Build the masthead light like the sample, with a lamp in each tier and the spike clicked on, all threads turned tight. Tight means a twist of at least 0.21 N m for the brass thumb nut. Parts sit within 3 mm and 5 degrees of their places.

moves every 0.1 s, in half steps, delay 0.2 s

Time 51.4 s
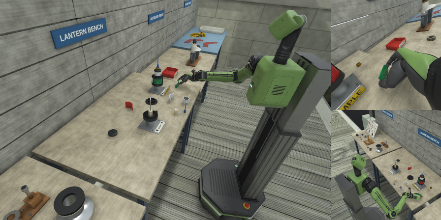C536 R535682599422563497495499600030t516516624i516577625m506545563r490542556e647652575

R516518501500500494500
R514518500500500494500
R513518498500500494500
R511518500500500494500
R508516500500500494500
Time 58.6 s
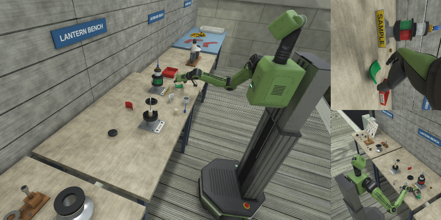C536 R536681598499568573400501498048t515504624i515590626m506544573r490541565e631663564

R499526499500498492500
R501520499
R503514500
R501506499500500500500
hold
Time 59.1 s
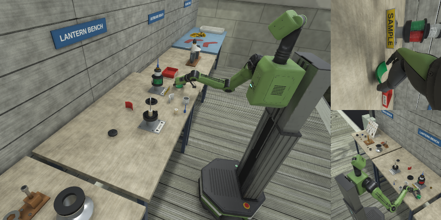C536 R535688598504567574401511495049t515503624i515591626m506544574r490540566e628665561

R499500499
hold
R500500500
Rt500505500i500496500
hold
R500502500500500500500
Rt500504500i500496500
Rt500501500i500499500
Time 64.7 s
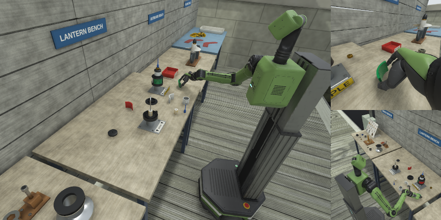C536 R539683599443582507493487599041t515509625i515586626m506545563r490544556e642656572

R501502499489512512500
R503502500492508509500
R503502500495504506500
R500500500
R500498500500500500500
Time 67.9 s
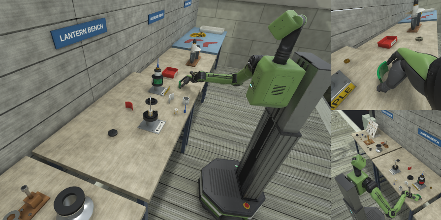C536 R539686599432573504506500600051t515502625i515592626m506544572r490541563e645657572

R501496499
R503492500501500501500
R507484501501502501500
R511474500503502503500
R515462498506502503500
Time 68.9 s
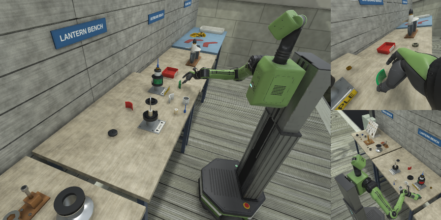C536 R544675598430571510509495599051t515502625i515592626m506543574r490541566e648649578

hold
hold
Rt502514500i506487500m499496505r500497493
Rt502515500i506479501m499498507
Ri506477499m500499508
Ri502478497m500499508
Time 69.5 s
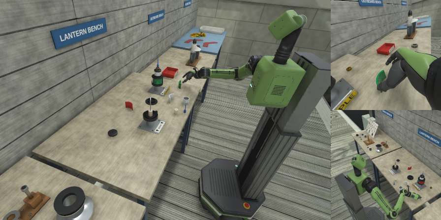C536 R544674598430571510509495599038t516509625i519584626m506541577r490539562e648648579

Ri499479495m500499507
Ri498482495m500499507
Ri498485495m500499507
Rm500499507
Rm500500507
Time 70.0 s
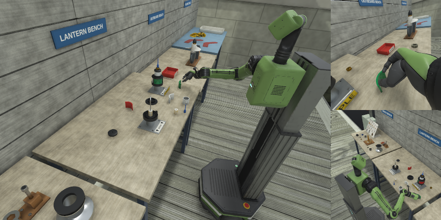C536 R544674598430571510509495599014t517517625i521552622m506539589r490538559e648648579

Rm500500507
Rm500501507
Rm500501507
R500498500501500499500m500501507
R492494503504498493500m499502507
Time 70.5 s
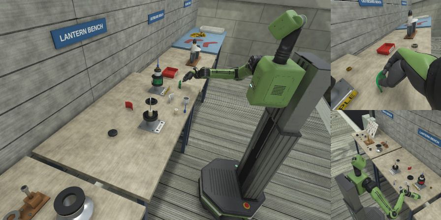C536 R544674598430571510509495599009t517517625i520543618m506539601r490538559e648648579

R479488508508498486500m499502507
R466482507511496477500m500502506
R458476501509492470500
R454474493507488469500
R456472486506484467500
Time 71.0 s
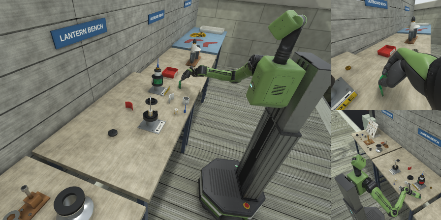C536 R540672600437577513507489599010t517517625i520543618m505542613r490538559e641653576

R457472479503482467500
R459472473500480470500
R462474473500478473500
R468478476500476473500
R474482481502476472500
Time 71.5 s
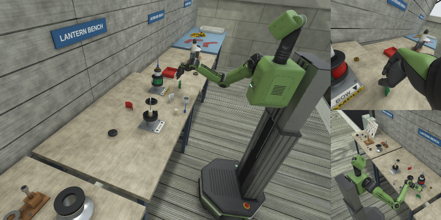C536 R528665594463593508485486598010t517517625i520542618m505543614r490538559e618658566

R478486485503476473500
R483490489502476474500
R487496493503476473500
R493504502505476474500
R499510510506476473500
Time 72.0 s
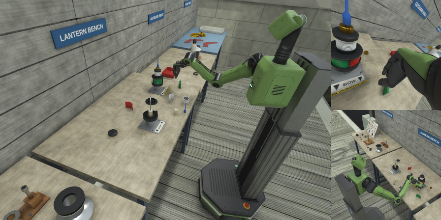C536 R523661590487599503461492592010t517517625i520542618m505543614r490538559e603655560

R505516518505478472500
R511522524505480472500
R514526526506480473500
R517526529506478473500
R517526529505478472500
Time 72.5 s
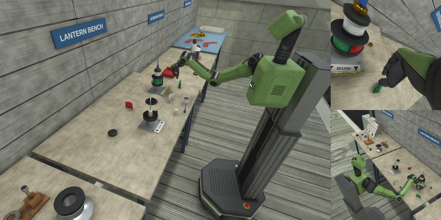C536 R524665593510599507443500582010t517517625i520542618m505543614r490538559e598652560

R519526529503478470500
R519524529502478472500
R518522528502480474500
R518518522501482479500
R513512515501486484500
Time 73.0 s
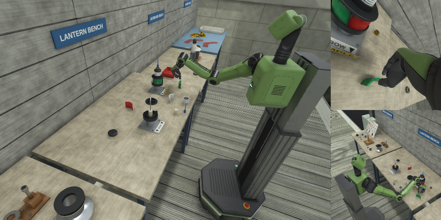C536 R530672602536592516428516567010t517517625i520542618m505543614r490538559e597650561

R507506507500494492500
hold
R500500500500500500500
hold
R500502500t500499500
R500518500
R500534503t500499500
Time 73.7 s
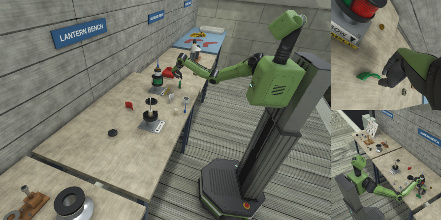C536 R533675606543588519425524562010t517517625i520542618m505543614r490538559e597649562

R501540501
R501536499
R503524497
R503516497
hold
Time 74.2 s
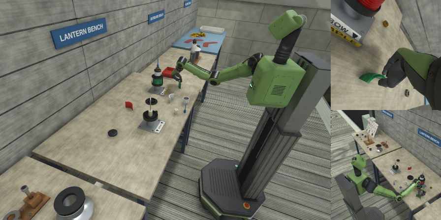C536 R533682606543588519425524562011t517516625i520542618m505543614r490538559e598651561

hold
hold
Rt499502501
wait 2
Rt500504500
Rt500504500
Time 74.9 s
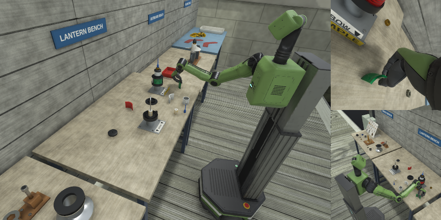C536 R533685606543588519425523562010t516518626i520542618m505543614r490538559e599652561

Rt500504500
Rt501504500
Rt501504500
Rt501504500
Rt501504500
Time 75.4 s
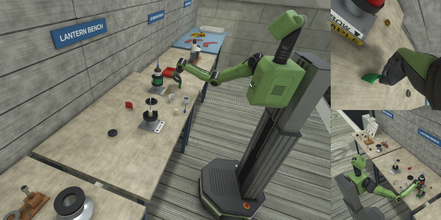C536 R533684606543588519425523562004t517523626i520542618m505543614r490538559e599652561

Rt500504500i500502500
Rt499505499
Rm500500499
hold
Rt500503500
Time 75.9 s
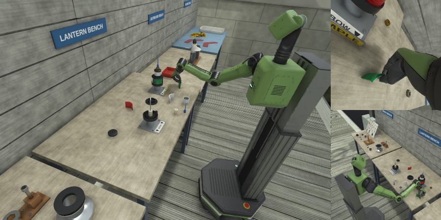C536 R533684606543588519425523562002t517527626i520544618m505544615r490538559e599652561

Ri500499500m499498499
hold
hold
Rt500509498
Rm500500501
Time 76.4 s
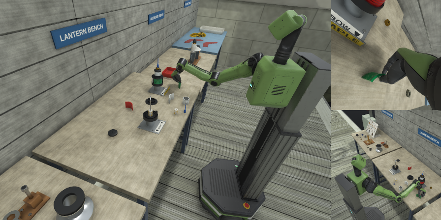C536 R533684605543588519425523562001t517527626i520544618m505543614r490538559e599652561

Rm500499500
Ri500498499
hold
Rm501498499
hold
hold
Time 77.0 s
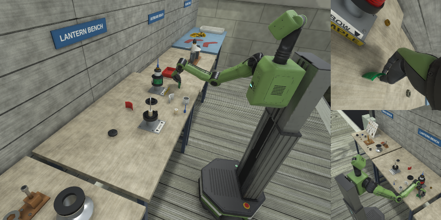C536 R533684605543588519425523562000t517529626i520544619m504543614r490538559e599652561

hold
R500488500
R498472496
R492460485500496500500
R488456469499490499500
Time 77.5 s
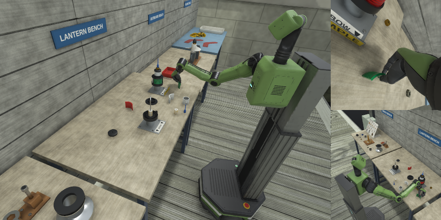C536 R534684605543588519425524562000t517529626i520544619m505543614r490538559e599652561

R475460441494480497500
R466466416493470496500
R466470405493466496500
R467468404493466499500
R471466405494466500500
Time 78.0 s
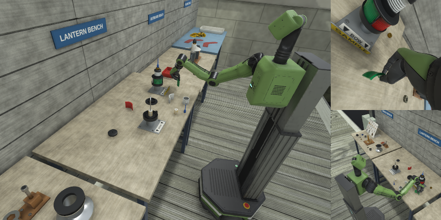C536 R529674596542588521419526552000t517529626i520544619m505543614r490538559e594651557

R471466408494466500500
R469468411494464500500
R466468416494464500500
R462470421496466502500
R458470425496466502500
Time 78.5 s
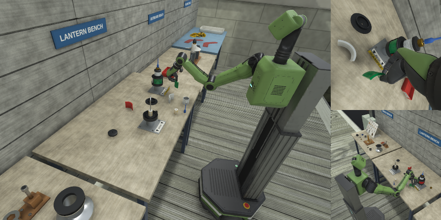C536 R520665569533590530406528518000t517529625i520545619m505542614r490538559e586653544

R454472427497464503500
R448474430499464504500
R444476431500464506500
R440476433500464506500
R440474433502466507500
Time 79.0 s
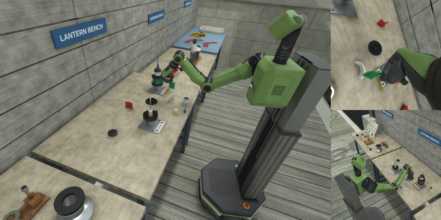C536 R508657549520591537405527485000t517529625i520545619m505542614r490538559e577649531

R440474430502466507500
R442472427503464508500
R448470427506466508500
R458476439504472507500
R472482454503482506500
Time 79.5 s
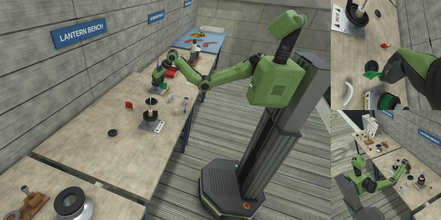C536 R492651533503591542412523458000t517529625i520545619m505542614r490538559e568640519

R486490476502490504500
R497496492
hold
hold
B501500500
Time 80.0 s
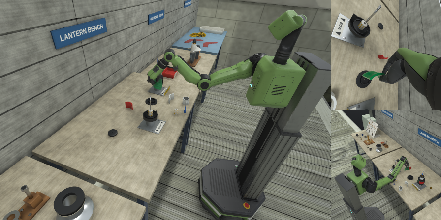C536 R483646521490589544421520442000t517529625i520545619m505542614r490538559e565636513

B509500500
B521500500
B528500500
B523500500
B511500502
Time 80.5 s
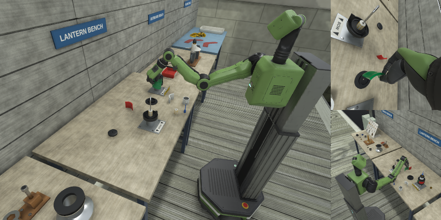C536 R482645521490589544420519443000t517529625i520545619m505542614r490538559e561636513

B501500514
B498500532
R501496496500500500500 B499500549
R491506495 B500500556
B500500554
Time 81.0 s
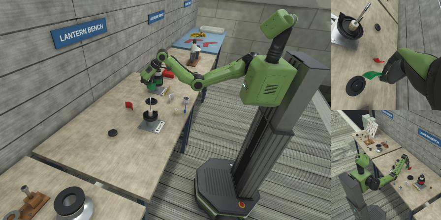C536 R472645515488589543423519439000t517529625i520545619m505542614r490538559e553636510

B500500542
B500500524
R502498504
hold
hold
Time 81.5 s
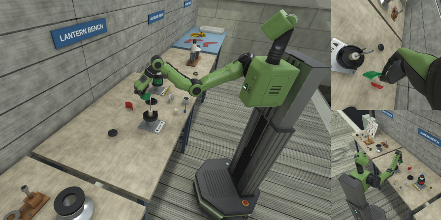C536 R466646484482589541435520427000t517529625i520545619m505542614r490538559e547636494

hold
hold
hold
hold
R489498482500494500500
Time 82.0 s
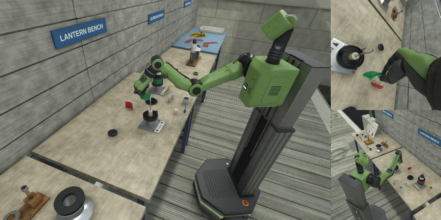C536 R466646485482589541434520427000t517529625i520545619m505542614r490538559e547636494

R480496460501488499500
R476496434501482499500
R483502419503478500500
R500510412503472500500
R518518413503470500500
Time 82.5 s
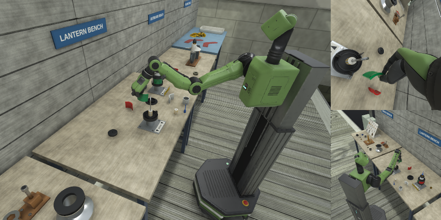C536 R463645480480589541439521424000t517529625i520545619m505542614r490538559e546630490

R538528424501470501500
R554536439500472500500
R568540459499476499500
R571540479497480500500
R550536505500488500500
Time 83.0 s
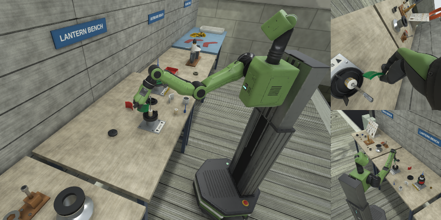C536 R466650458470588536461523411000t517529625i520545619m505542614r490538559e551634479

R522528523503496500500
R504516520
R500506508
hold
hold
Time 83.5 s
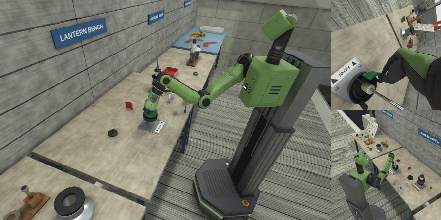C536 R478660457465588533472523407000t517529625i520545619m505542614r490538559e559646478

hold
R499500501501500499500
R499502501503500497500
R499502501503498497500
R500502503503498497500
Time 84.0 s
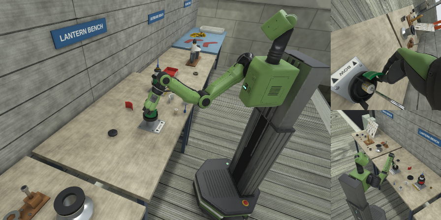C536 R478660457466588533472524407000t517529625i520545619m505542614r490538559e559646478

R500502503503500497500
R499500501503500497500
R499500501503498497500
R500502503504498496500
hold
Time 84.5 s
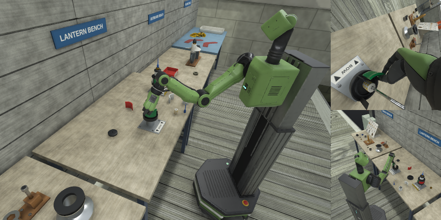C536 R478660458468588535473527407000t517529625i520545619m505542614r490538559e558645478

R500502503503500497500
R501506501503500497500
R500508500
R500510500501500499500
R500510500
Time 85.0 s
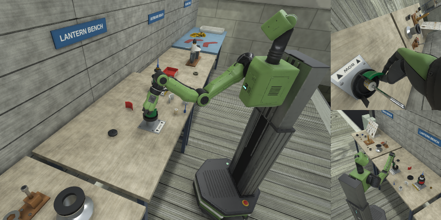C536 R478661458471588536475530408000t517529625i520545619m505543614r490538559e556643479

R500512500
R501512499
R501510499
R500508500
R500508500500500500500
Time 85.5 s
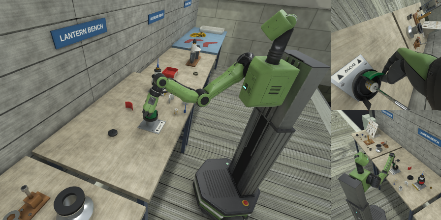C536 R478664458472589537476530408000t517529625i520545619m505542614r490538559e557644479

R500508500
R501506499
hold
hold
R500502500
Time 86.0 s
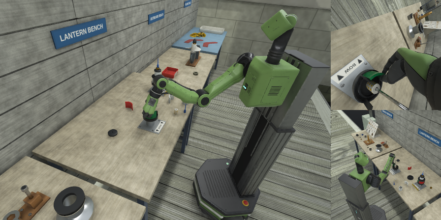C536 R478666458471589536476530408000t517529625i520544619m505542614r490538559e558645479

Rt500499500i500499500m500501500
Rt500496500i500499500
Rt501497500i500500499
Rt501497500
Rt501497499
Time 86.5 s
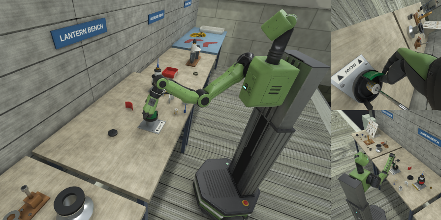C536 R478666458471589536476530408001t517527626i520544619m505543614r490538559e558645479

Rt500496500i500500501
Rt498495500m500499500
hold
hold
Rt499500500
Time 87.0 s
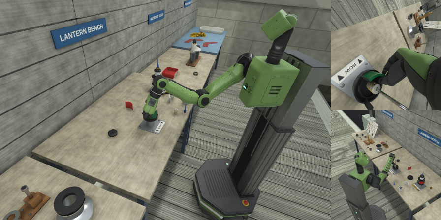C536 R478666458472589536476530408008t517521625i520545619m505543614r490538559e558645479

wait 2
R500494500
R500486497
R501476493
R502470489
R501470479496502499500
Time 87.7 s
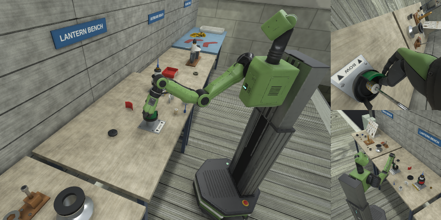C536 R478665458472589536476530408009t515520625i520544619m505542614r490538559e557645479

R496474472494506497500
R477490492496518496500
R458504521497528494500
R452510540497534494500
R453510544496536496500
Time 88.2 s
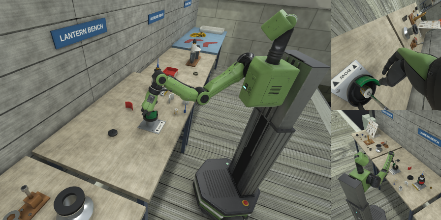C536 R477658454475590535471528409009t515520625i520544619m505542614r490538559e554639477

R459508547496534499500
R466508548494534500500
R472506550493534499500
R479506554494534497500
R488504554493534499500
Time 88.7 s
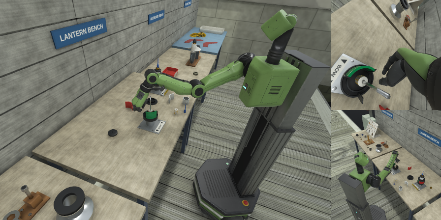C536 R467661465489592537446526420009t515520625i520544619m505542614r490538559e548631485

R493504554492534500500
R501504555493534499500
R509504555491534497500
R519504556493534499500
R526504557492534500500
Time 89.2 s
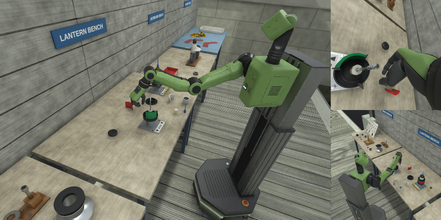C536 R463663480504595531422522442009t515520625i520544619m505542614r490538559e546633493

R533502555492534500500
R537500554493534502500
R534500543494526500500
R527502530497518500500
R515500516499510499500
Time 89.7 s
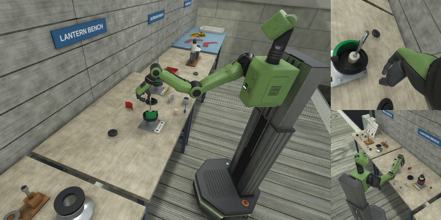C536 R470663493511597522408518466009t515520625i520544619m505542614r490538559e551644502

R504500507
R499498501500500500500
hold
R500500500t499495500i500499499
hold
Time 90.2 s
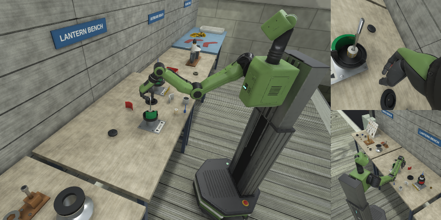C536 R475664499514597518404518477009t515520625i520544619m505542614r490538559e553647505

hold
Rt500498500
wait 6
B500500495
B500500482
B500500464
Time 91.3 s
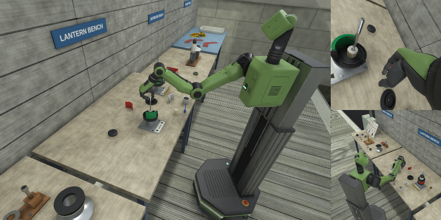C536 R475664499513597518404518476013t515514625i520543618m505542614r490538559e553647505

R502500504 B500500449
B500500440
R501500501 B500500437
B500500441
R501500499500500500500 B500500451
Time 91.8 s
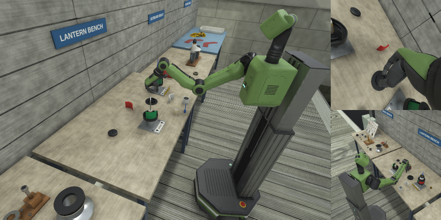C536 R483664527516597516402518493013t515514625i520543618m505542614r490538559e560647517

R499500499 B500500467
B500500486
R497498497
hold
hold
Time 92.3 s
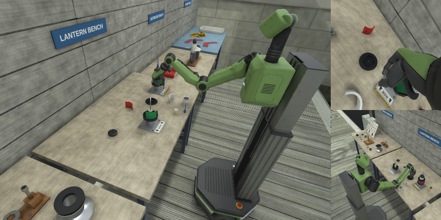C536 R492664547518597513402518506013t515514625i520543618m505542614r490538559e569647530

R501500501
hold
hold
R508506500497506500500t501503499
R520512499494514497500
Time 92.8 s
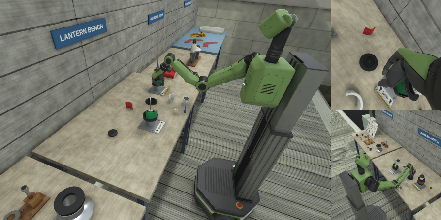C536 R491663547518597514402518505013t515514625i520543618m505542614r490538559e568647530

R530518500491520497500
R537522499490526496500
R541524497489528498500
R541524497490528496500
R542522499490528496500
